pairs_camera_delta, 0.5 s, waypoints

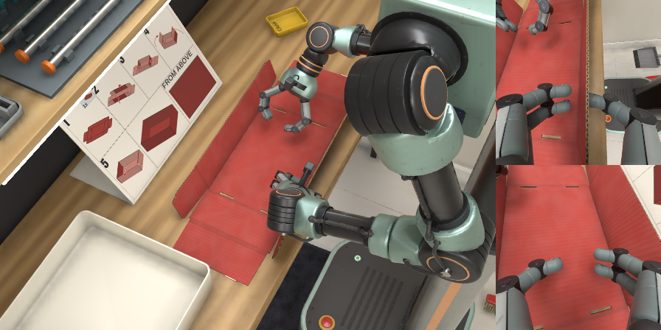R 69 -99 1460, -46 82 35, -80 -55 23, 39, tips 0 -29 132, 12 27 133, -12 28 133. L 122 52 1347, 21 -14 97, 88 46 -13, 16, tips 0 17 129, 12 -16 130, -12 -16 131. Base. Camera 1202, -5 -56 -82

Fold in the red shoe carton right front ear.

R: position x=+87 y=-54 z=-41 rotation rx=+3.6 ry=+3.6 rz=-7.7 grip=+13 thumb thumb_x=+0 thumb_y=-7 thumb_z=+1 index index_x=+0 index_y=+8 index_z=+1 middle middle_x=+0 middle_y=+7 middle_z=+1 | L: position x=+1 y=+1 z=+0 rotation rx=+0.0 ry=+0.0 rz=+0.0 grip=-6 thumb thumb_x=+0 thumb_y=+3 thumb_z=+0 index index_x=+0 index_y=+9 index_z=+0 middle middle_x=+0 middle_y=+9 middle_z=+0 | base forward=+0 left=+0 turn_left=+0.0
